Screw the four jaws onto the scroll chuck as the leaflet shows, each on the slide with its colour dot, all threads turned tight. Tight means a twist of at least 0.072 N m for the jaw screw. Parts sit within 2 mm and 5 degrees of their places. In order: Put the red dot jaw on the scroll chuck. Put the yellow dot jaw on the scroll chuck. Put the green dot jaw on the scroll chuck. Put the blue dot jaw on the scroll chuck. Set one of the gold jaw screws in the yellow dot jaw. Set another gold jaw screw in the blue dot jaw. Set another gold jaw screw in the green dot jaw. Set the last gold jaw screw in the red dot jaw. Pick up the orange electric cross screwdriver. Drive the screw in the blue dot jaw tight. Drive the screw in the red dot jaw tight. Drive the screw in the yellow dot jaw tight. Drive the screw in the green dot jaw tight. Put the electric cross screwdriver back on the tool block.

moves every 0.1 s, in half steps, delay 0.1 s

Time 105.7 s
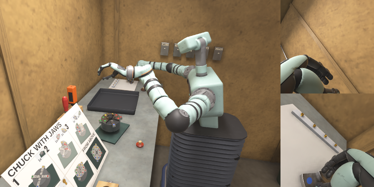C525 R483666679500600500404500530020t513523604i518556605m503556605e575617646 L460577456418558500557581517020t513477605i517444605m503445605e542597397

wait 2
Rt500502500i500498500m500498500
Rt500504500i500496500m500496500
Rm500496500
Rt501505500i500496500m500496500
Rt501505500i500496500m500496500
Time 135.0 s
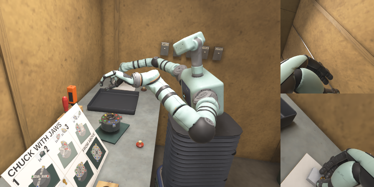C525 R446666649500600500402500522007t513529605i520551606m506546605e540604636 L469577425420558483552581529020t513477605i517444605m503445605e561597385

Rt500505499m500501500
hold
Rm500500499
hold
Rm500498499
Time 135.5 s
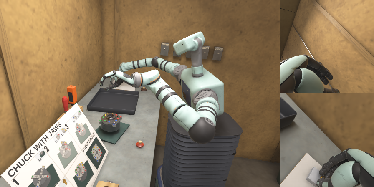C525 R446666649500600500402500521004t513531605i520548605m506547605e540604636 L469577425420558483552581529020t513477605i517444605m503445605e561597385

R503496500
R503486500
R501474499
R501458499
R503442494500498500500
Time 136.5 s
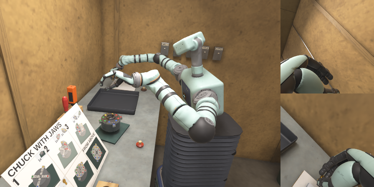C525 R447646635500600501401499516004t513532605i520548605m506547605e544594637 L469577425420558482552581529020t513477605i517444605m503445605e561597385

R501456384500484500500
R503456385500482500500
R504458387499482499500e471486481
R503458385499484499500
R501456387499486499500
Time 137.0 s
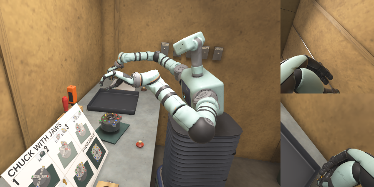C525 R447635603500600501400500500004t513532605i520548605m506547605e538590632 L469577425420558482552581529020t513477605i517444605m503445605e561597385

R503458394499488499500
R503464402500492500500
R505472426500496500500
R504480453497496500500
R503490477
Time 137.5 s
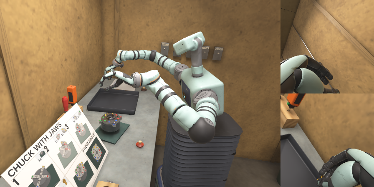C525 R448626578500600501400500492004t513532605i520548605m506547605e530588625 L469577425420558483552581529020t513477605i517444605m503445605e561597385

hold
R503496500500500500500
hold
hold
R501498501
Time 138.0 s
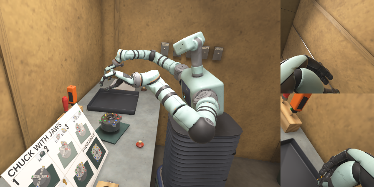C525 R448625576500600500400500491004t513532605i520548605m506547605e529588625 L469577425420558483552581529020t513477605i517444605m503445605e561597385

hold
E507501
E527502
E558505
E590507
E618509
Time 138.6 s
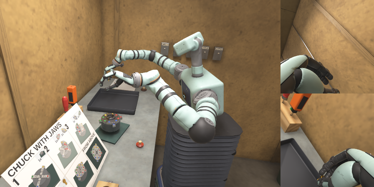C525 R448625576500600500400500491004t513532605i520548605m506547605e529588625 L469577425420558483552581529020t513477605i517444605m503445605e561597385

E638510
E646510
E643510
E629509
E604508
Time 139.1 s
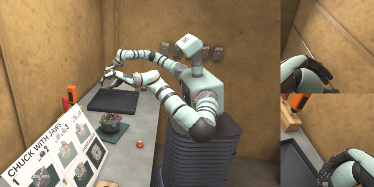C525 R448625576500600500400500491004t513532605i520548605m506547605e529588625 L469577425420558483552581529020t513477605i517444605m503445605e561597385

E571505
hold
hold
hold
hold
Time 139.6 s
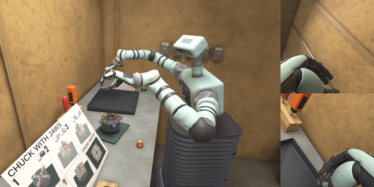C525 R448625576500600500400500492004t513532605i520548605m506547605e529588625 L469577425420558483552581529020t513477605i517444605m503445605e561597385

hold
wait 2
R506496481
R510498458
R514498430
R519498403
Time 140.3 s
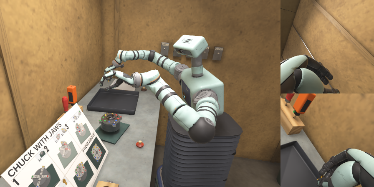C525 R449625567500600500400500492004t513532605i520548605m506547605e526588621 L469577425420558482552581529020t513477605i517444605m503445605e561597385

R521498389e456488441
R522498383
R526498380
R526500380
R523498381
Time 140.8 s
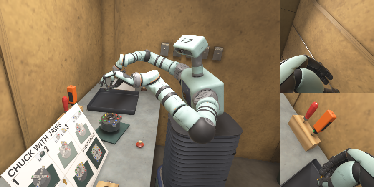C525 R455626534500600500400500492004t513532605i520548605m506547605e514584602 L469577425420558482552581529020t513477605i517444605m503445605e561596385

R522498383
R524498384
R524502384
R522508387499500502500
R521520395
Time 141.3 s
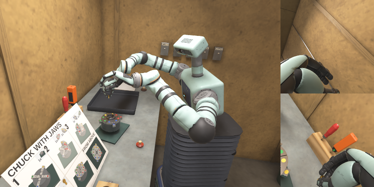C525 R460627501500600501400501492003t513532605i520548605m506547605e508583574 L469577424420558482552580529020t513477605i517444605m503445605e561596385

R517544424
R512560455
R506558481
R503544497
R504522502
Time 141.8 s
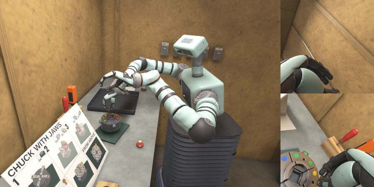C525 R462641488500600500400500492003t513532605i520548605m506547605e507591563 L469577425420558483552580529020t513477605i517444605m503445605e561597385

hold
hold
hold
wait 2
R502498505
R501498507
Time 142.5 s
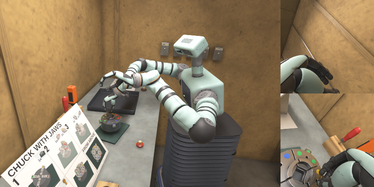C525 R462642488500600500400500492003t513532605i520548605m506547605e506591563 L469577425420558483552580529020t513477605i517444605m503445605e561596385

hold
hold
R501498503
R501502503
R501502503
